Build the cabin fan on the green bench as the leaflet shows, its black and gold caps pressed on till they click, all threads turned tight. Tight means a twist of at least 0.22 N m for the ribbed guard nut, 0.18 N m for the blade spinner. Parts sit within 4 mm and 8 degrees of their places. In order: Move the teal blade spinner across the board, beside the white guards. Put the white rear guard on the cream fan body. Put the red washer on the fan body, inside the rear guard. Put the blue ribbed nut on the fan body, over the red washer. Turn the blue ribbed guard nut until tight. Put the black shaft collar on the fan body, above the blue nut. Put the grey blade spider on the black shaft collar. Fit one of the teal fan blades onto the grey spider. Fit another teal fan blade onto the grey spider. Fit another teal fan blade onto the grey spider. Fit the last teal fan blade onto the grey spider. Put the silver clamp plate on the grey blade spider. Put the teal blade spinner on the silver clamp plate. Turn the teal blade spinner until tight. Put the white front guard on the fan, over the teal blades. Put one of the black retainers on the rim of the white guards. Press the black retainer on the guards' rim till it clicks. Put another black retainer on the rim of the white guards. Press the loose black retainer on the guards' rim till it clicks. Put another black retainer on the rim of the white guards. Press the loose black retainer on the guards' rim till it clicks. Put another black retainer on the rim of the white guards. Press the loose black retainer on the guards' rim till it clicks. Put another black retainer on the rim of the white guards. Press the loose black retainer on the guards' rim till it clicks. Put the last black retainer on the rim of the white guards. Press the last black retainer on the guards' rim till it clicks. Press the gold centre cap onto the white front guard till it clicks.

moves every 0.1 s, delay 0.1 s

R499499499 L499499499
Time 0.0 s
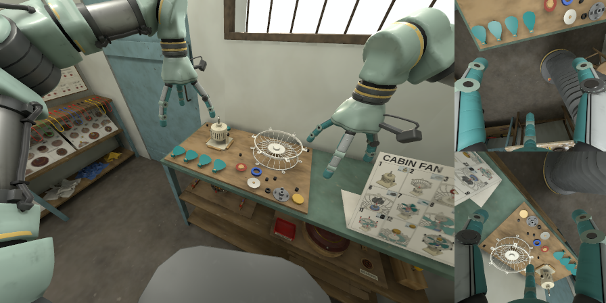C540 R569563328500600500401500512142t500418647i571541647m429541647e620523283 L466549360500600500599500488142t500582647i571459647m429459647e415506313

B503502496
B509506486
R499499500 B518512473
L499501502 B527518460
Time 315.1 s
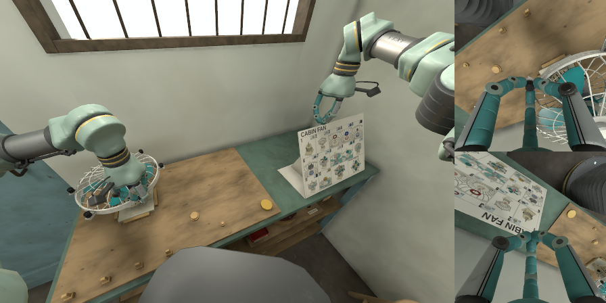C540 R583562374500600500408500460000t500494646i507505647m494506647e587516304 L432596316500600500409500459016t500516646i515492646m486492646e369548288

L501485499t500504500i503498500
L501487499t500503500
L501492499500501500500
hold
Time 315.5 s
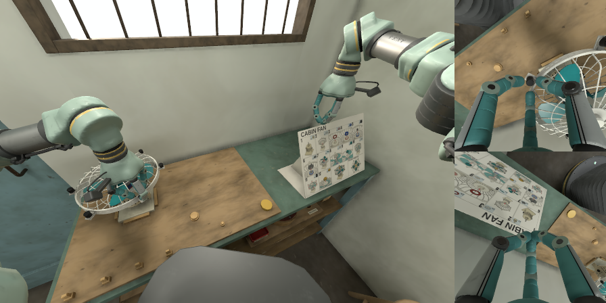C540 R583562374500600500408500460000t500494646i507505647m494506647e587516304 L432592317500600500409500459024t500520646i517490646m483490646e369546288

hold
hold
Lt500496500i496502500m503502500
L501499499500499500500
Lt500496500m503502500
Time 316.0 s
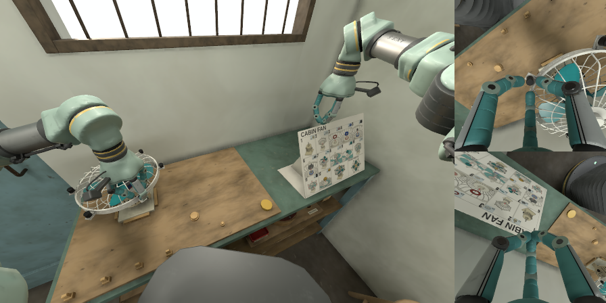C540 R583562374500600500408500460000t500494646i507505647m494506647e587516304 L432592316500600500409500459019t500517646i515491646m484491646e369546288

L501499499500500500500t500496500i496502500m504502500
Lt500496500i496502500
L501498499500500500500t500496500i496502500m504502500
Lt500496500i496502500m504502500
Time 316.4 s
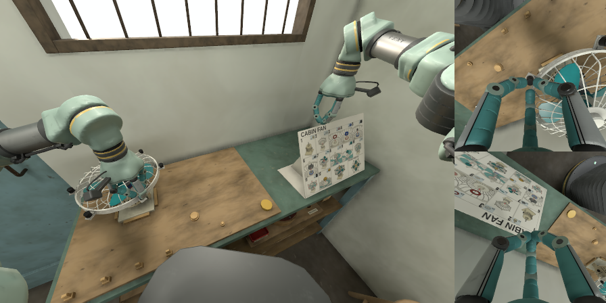C540 R583562374500600500408500460000t500494646i507505647m494506647e587516304 L432592317500600500409500459010t500513646i511493646m488493646e369546288

L501499498500500500500t500496500i496503500m504502500
L500502498t500496500i496503500m504502500
L500506498t500496500i496503500m504502500
L500510499t500496500i496502500m504502500
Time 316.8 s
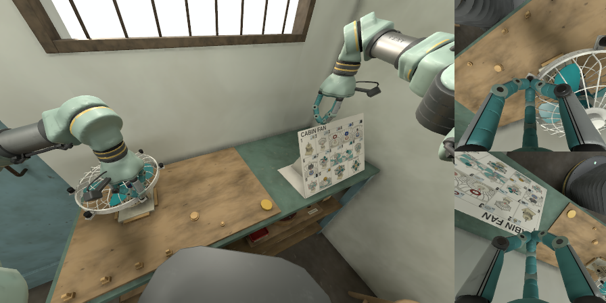C540 R583562374500600500408500460000t500494646i507505647m494506647e587516304 L432593316500600500409500459001t500508647i507496647m492495647e369547288

L501512499t500496500i496502500m502501500
L500512499t500495497i493504496m507504496
L499512500t500488492i484509489m517509488
Lt500481487i476513481m525514480
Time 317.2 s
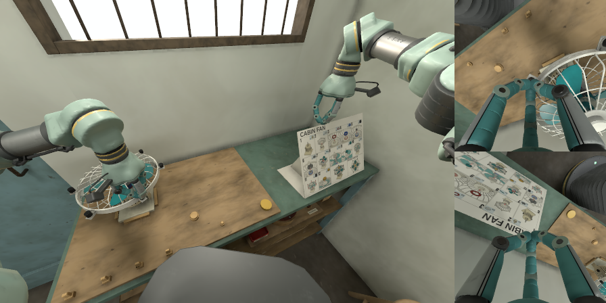C540 R583562375500600500408500460000t500494646i507505647m494506647e586517306 L432594317500600501409501459000t500508646i506497646m492496647e368547289

L498510500t500480487i475514480m526514479
L499504499
L499498498i478513482
L500497498
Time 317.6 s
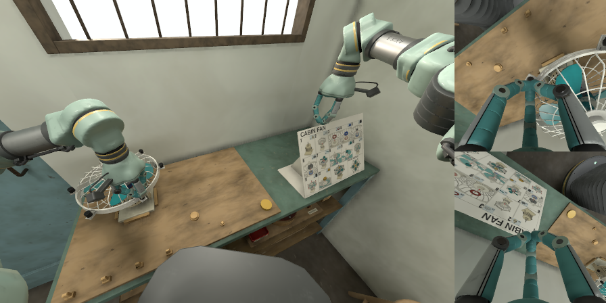C540 R583562375500600500408500460000t500494646i507505647m494506647e586517305 L432594317500600500409500459000t500507646i504498645m493495646e369547289

L500496498
Lt500483490i480512485m522513483
Lt500485492i483510488m519511487
L501497497t500484490i481511485m521513484
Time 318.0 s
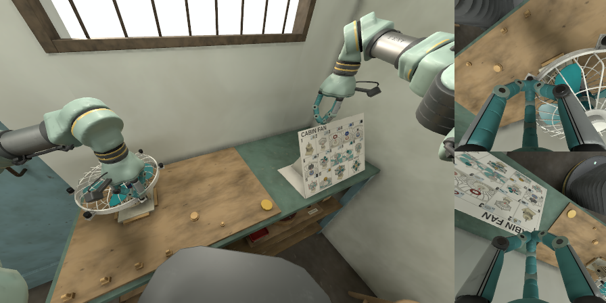C540 R583562374500600500408500460000t500494646i507505647m494506647e587516304 L432594317500600500409500459000t500507646i504497645m493496646e369547288

Lt500482488i478513482m524514481
Ri494497497 L505493499500501500500t500487491i483510486m519511485
L511484501500502500500t500508499i503498498m498499497
L524482503500504500500t500531502i528484502m474485501e519487524
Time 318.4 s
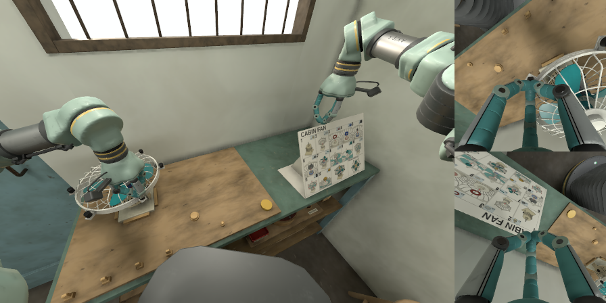C540 R583562374500600500408500460000t500494646i507505647m494506647e587516305 L434592317500600500408500460000t500508645i505498644m494497645e370546290

L541487505500506500500t500535502i535479502m467480502
L556498508500509500500t500530501i532481502m469482502
L564507509500510500500t500517499
L567515509500511500500
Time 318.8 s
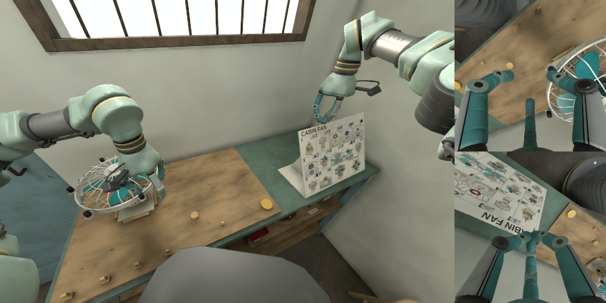C540 R583561374500600500408500460000t500494646i507505647m494506647e586516305 L449589320500600500405500469073t500544647i539478647m462478647e382543304

L567519508500512500500t500503500m497498500
L566522508500512500500
L565524508501513499500
L565525508501513499500
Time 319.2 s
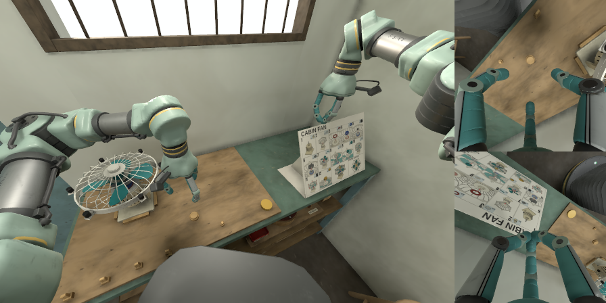C540 R583561374500600500408500460000t500494646i507505647m494506647e586516304 L472597323499600499402499482079t500547647i541476646m459476647e403546320

L564526508501514499500
L564526509500514499500
L563527509500514500500
L563528508501513500500
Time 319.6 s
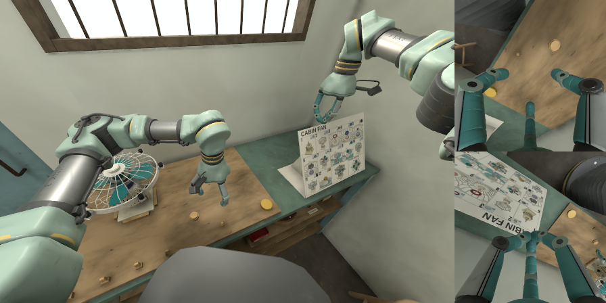C540 R583561374500600500408500460000t500494646i507505647m494506647e586516304 L494606327500600499400500499079t500547647i541476646m459476647e424551328

L562529508501513499500
L562529508501512499500
L562529508501512499500
L562529509501512499500
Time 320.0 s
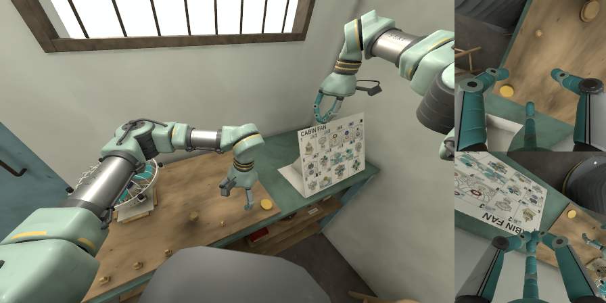C540 R583561374500600500408500460000t500494646i507505647m494506647e586516304 L512615330500600499401500512079t500547647i541476646m459476647e440556330

L561530508501511499500
L555530508500509500500
L547528506500508500500
L532521505501505499500
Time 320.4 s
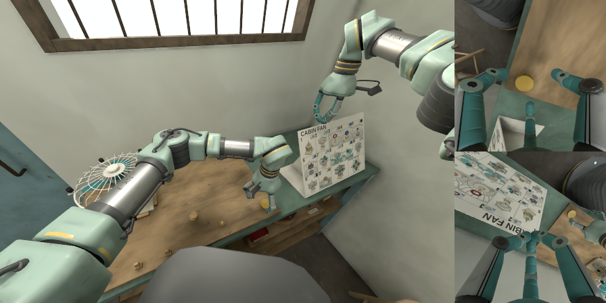C540 R583562374500600500408500460000t500494646i507505647m494506647e586516304 L533626333499600499403499524079t500547647i541476646m459476647e461561329

L517511502501503499500
hold
hold
L499499499
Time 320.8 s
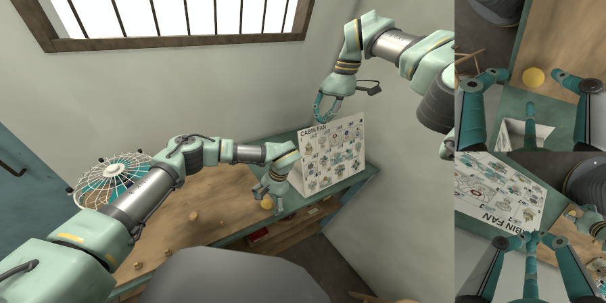C540 R583561374500600500408500460000t500494646i507505647m494506647e586516304 L539630335500600500404500528079t500547647i541476646m459476647e470564327

L499499499
hold
hold
L498499499
L497498499
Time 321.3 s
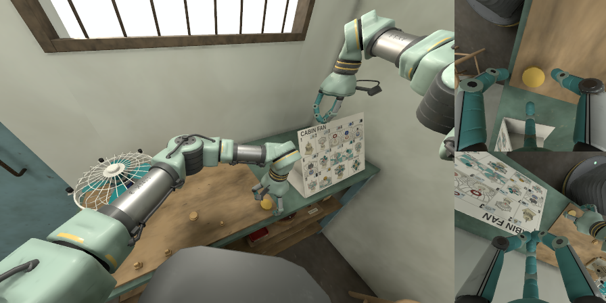C540 R583562374500600500408500460000t500494646i507505647m494506647e586516304 L539630335500600500404500528079t500547647i541476646m459476647e469564327

hold
hold
hold
L496508501t500496500i496502500m504502500
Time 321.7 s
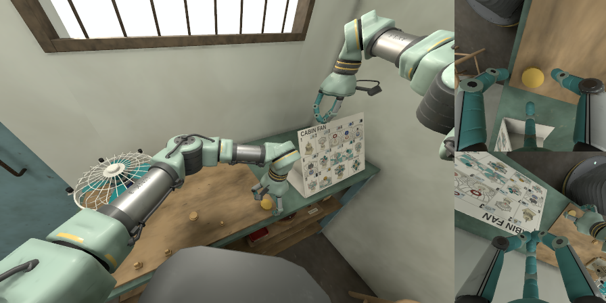C540 R583562374500600500408500460000t500494646i507505647m494506647e586516304 L539630335500600500404500528079t500547647i541476646m459476647e469564327

L494516502t500488500i490506500m510506500
L494520502t500488500i490506500m510506500
L497517500500500499500t500488500i490506500m511506500
L498511499t500488500i490506500m511506500
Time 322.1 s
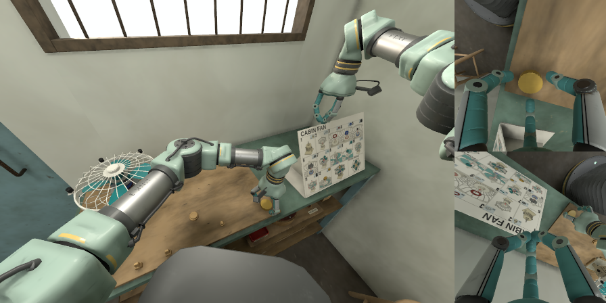C540 R583562374500600500408500460000t500494646i507505647m494506647e586516304 L538635335500600500404500528059t500536647i533481646m467481647e468567327

Lt500488500i490506500m511506500
Lt500492500i490506500m510506500
L499499499t500499500i499500500m501501500
Lt500489495i487507494m514508493
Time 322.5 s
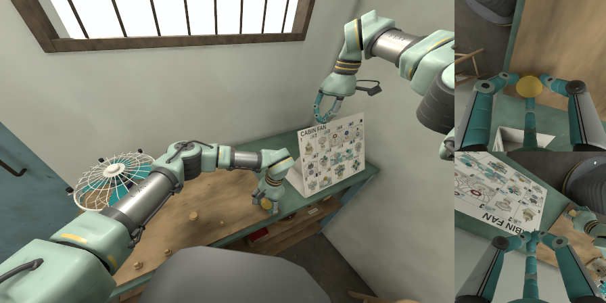C540 R583561374500600500408500460000t500494646i507505647m494506647e586516304 L538637335501600500404501528041t500527648i526485648m475486648e468569326

Lt500479490i475514486m526515485
Lt500473485i467519479m533519478
Lt500474486i468519480
Lt500475487
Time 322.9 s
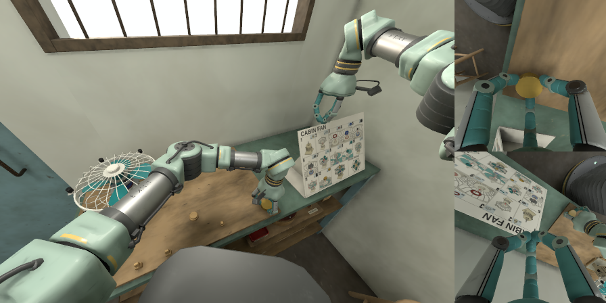C540 R583562374500600500408500460000t500494646i507505647m494506647e586516304 L538638335500600500404500528038t500525646i524485646m476486646e468569326

L497497499
L491488499
L481477500
L465468500
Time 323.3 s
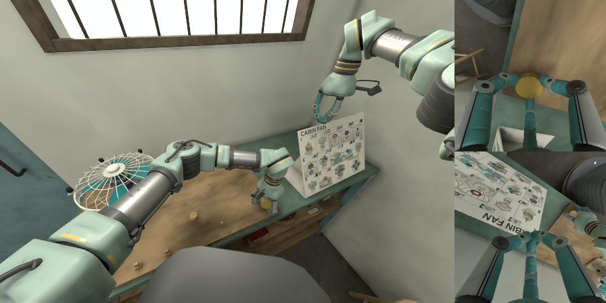C540 R583562374500600500408500460000t500494646i507505647m494506647e586516304 L535635335500600500404500528038t500525646i524485646m477486646e465568327

L452464500
L443463500
L440463500
L439464500
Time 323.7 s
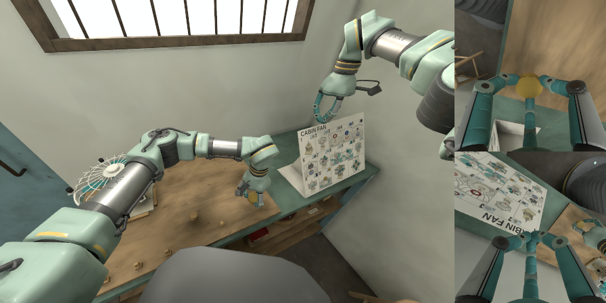C540 R583561374500600500408500460000t500494646i507505647m494506647e586516304 L521624336501600500404501528038t500525646i524485646m477486646e453562330

L439464500
L439464500
L439464500
L439465500
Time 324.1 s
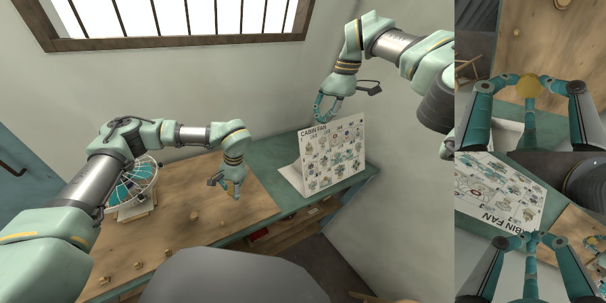C540 R583562374500600500408500460000t500494646i507505647m494506647e586516304 L498611336501600500404501528038t500525646i524485646m477486646e427551329

L439466500
L439466500
L439467500
L438467500
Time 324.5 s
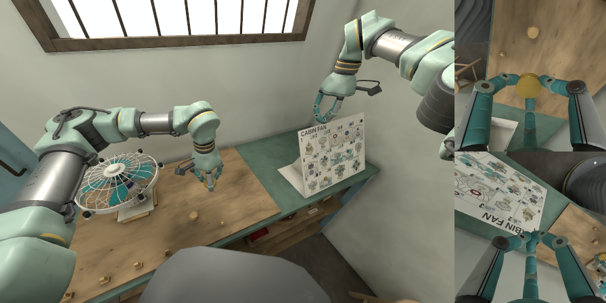C540 R583561374500600500408500460000t500494646i507505647m494506647e586516304 L480601336501600500404501528038t500525646i524485646m477486646e412545324

L438467500
L438468500
L438468499
L438469499
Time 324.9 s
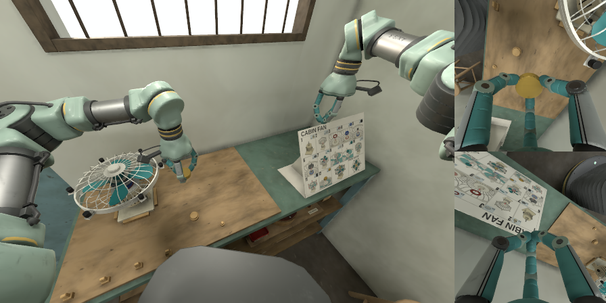C540 R583561374500600500408500460000t500494646i507505647m494506647e586516304 L456589336501600500404501528038t500525646i524485646m477486646e390537310

L437470500
L437472500
L436474500
L436476500
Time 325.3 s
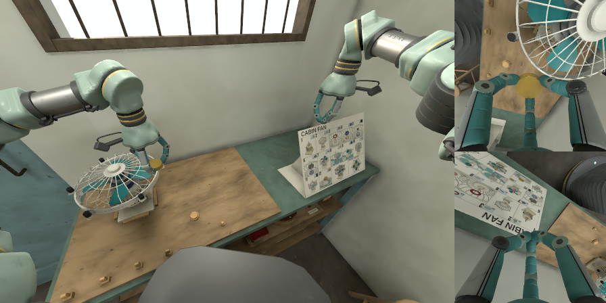C540 R583561374500600500408500460000t500494646i507505647m494506647e586516304 L434579336501600500404501528038t500525646i524485646m477486646e377533296

L435480500
L436488500
L439499500
L454513499
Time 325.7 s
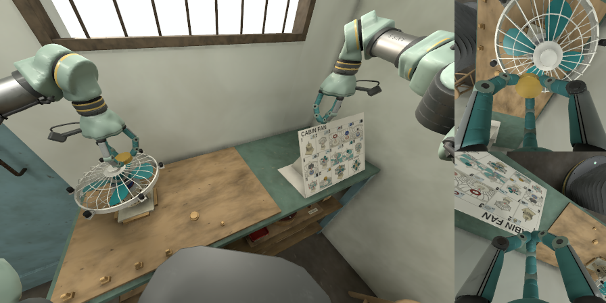C540 R583561374500600500408500460000t500494646i507505647m494506647e586516304 L414575336501600500404501528038t500525646i524485646m477486646e370533286

L470522499
L486520499
hold
hold
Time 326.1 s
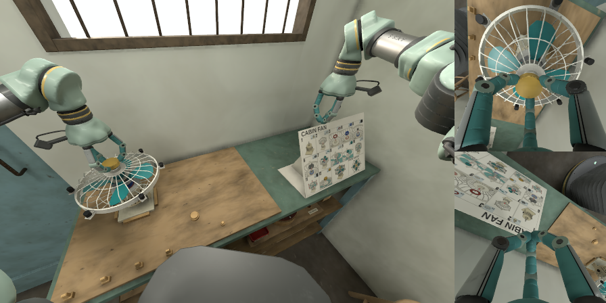C540 R583561374500600500408500460000t500494646i507505647m494506647e587516304 L404581337501600500404501528038t500525646i524485646m477486646e365538279

hold
hold
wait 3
L503498499
hold
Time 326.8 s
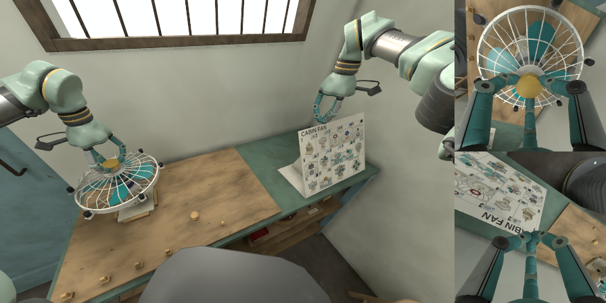C540 R583561374500600500408500460000t500494646i507505647m494506647e587516304 L404582336501600500404501528038t500525646i524485646m477486646e365538279

hold
hold
L501498498
Lt500476488m532518479
hold
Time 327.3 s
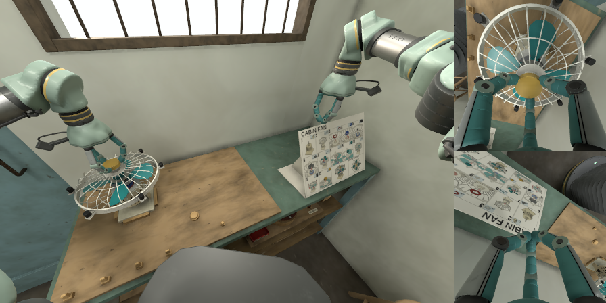C540 R583561374500600500408500460000t500494646i507505647m494506647e587516304 L404582336501600500404500528038t500525646i524485646m477486646e365538279

L500498499
L499498500
L498500501
L499502500
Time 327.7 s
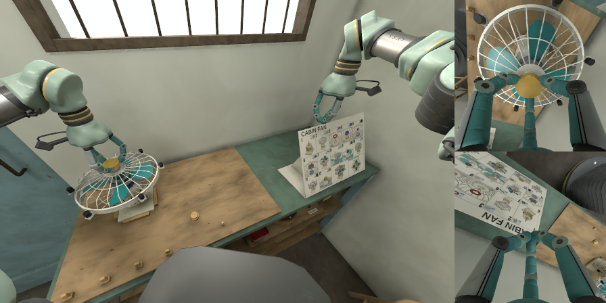C540 R583561374500600500408500460000t500494646i507505647m494506647e586516304 L404582337501600500404501528038t500525646i525486646m477486646e365538279

L500504499
L501504499
L501504499
L501504499
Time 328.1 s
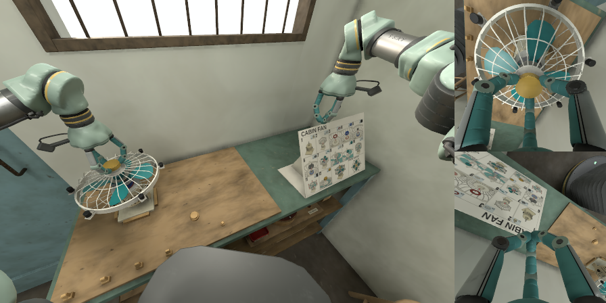C540 R583561374500600500408500460000t500494646i507505647m494506647e587516304 L404583337501600500404501528038t500525646i525486646m477486646e365539279

L501503498
hold
hold
hold
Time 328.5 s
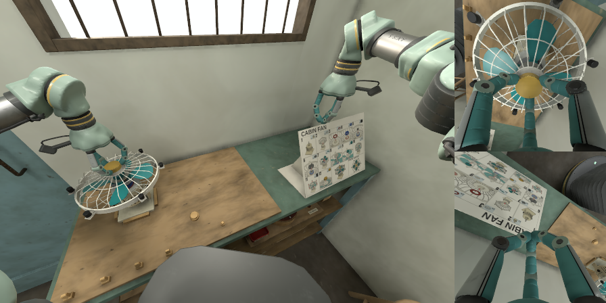C540 R583561374500600500408500460000t500494646i507505647m494506647e587516304 L404585337501600500404501528038t500525646i525486646m477486646e365539279

L501501499
L501504499
L501506499
L501506499
L501508499
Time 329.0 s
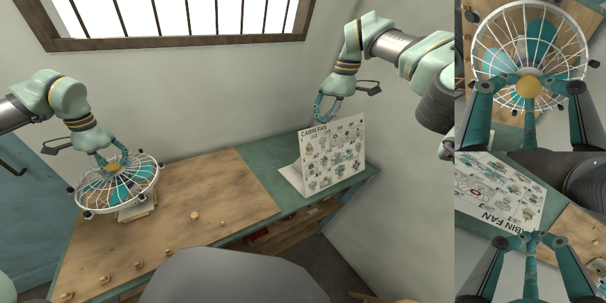C540 R583561374500600500408500460000t500494646i507505647m494506647e586516305 L404586337501600500404500528037t500525646i525486646m477486646e365540279

L500510499i468518480m531518481
hold
Ri495497497 L500509499
hold
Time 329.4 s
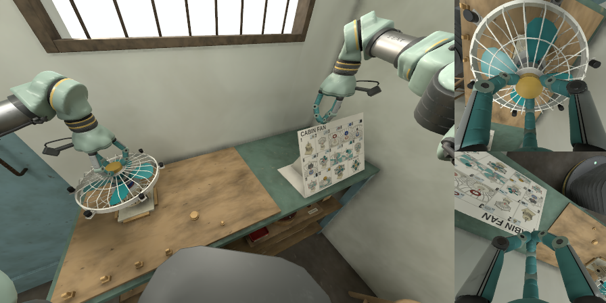C540 R583562375500600500408500460000t500494646i507505647m494506647e586516305 L404586338500600501404500528037t500525646i525486645m477486646e364540280

Lt500474488i469517482m531519481
L500503498e501497501
L500497498
L500496498
hold
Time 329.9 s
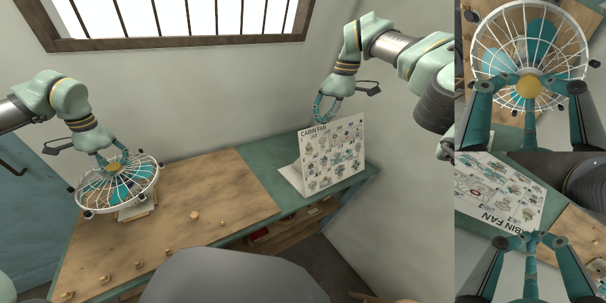C540 R583562374500600500408500460000t500494646i507505647m494506647e586516305 L404586337500600500404500528038t500525646i525486645m477486646e365539279

hold
hold
hold
hold
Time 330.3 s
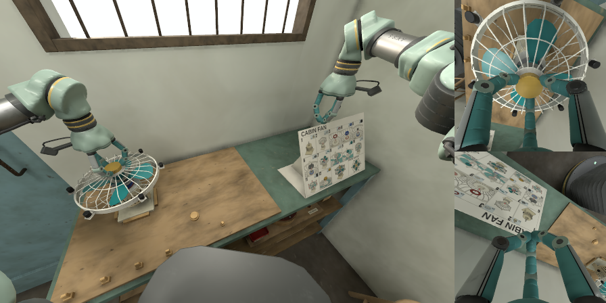C540 R583561374500600500408500460000t500494646i507505647m494506647e587516304 L404586337500600500404500528038t500525646i525486646m477486646e365539279

hold
Lt500480491i476514487m525515486
Lt500493498i491505497m509505497
L501498499t500501500i501500500m499500500
L501495499t500502500i501499500m498499500
L501483498t500503500i502499500m498499500
L501467495t500503500i503498500m497498500
L500454485t500508500i507496500m494497500
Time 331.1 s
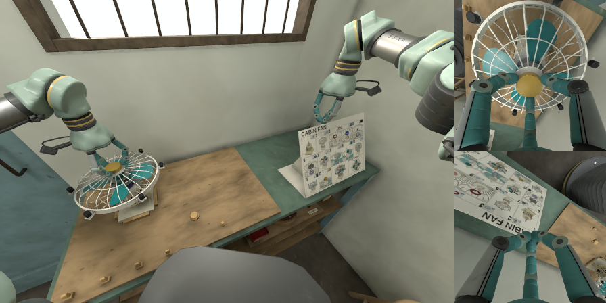C540 R583561374500600500408500460000t500494646i507505647m494506647e587516304 L404583337501600500404501528044t500529646i527485646m474485646e365537279

L499451473i504497500
L499460466500500501500
L499472466t500502500m498499500
L499485477t500501500
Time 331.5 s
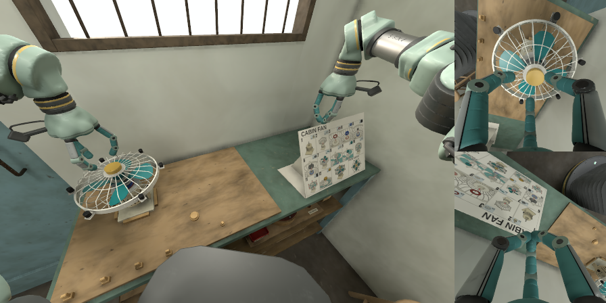C540 R583562374500600500408500460000t500494646i507505647m494506647e586516304 L403570330500600501404500528056t500536646i532481646m469482647e364534275

L500493488
hold
hold
hold
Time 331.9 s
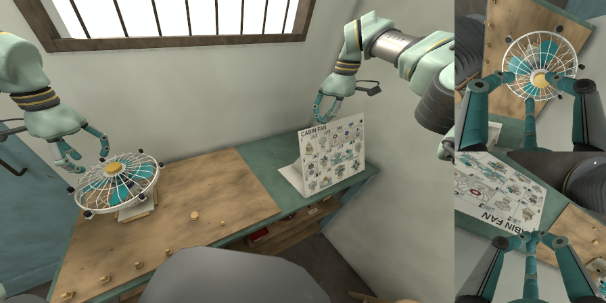C540 R583561374500600500408500460000t500494646i507505647m494506647e586516305 L403566325500600500404500528057t500537646i532481646m468482647e363534273

hold
hold
hold
hold
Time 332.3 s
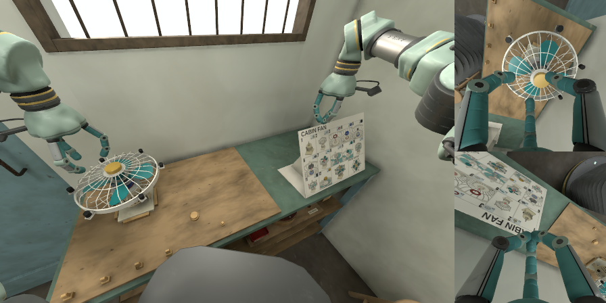C540 R583561374500600500408500460000t500494646i507505647m494506647e586516305 L403566325500600500404500528057t500537646i532481646m468482647e363534273

hold
hold
hold
hold
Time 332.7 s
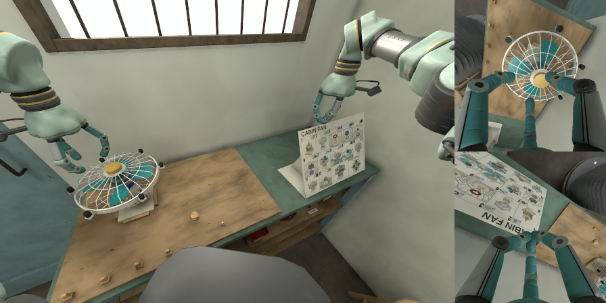C540 R583562374500600500408500460000t500494646i507505647m494506647e586516305 L403566325500600500404500528057t500537646i532481646m468482647e363534273

hold
hold
hold
hold
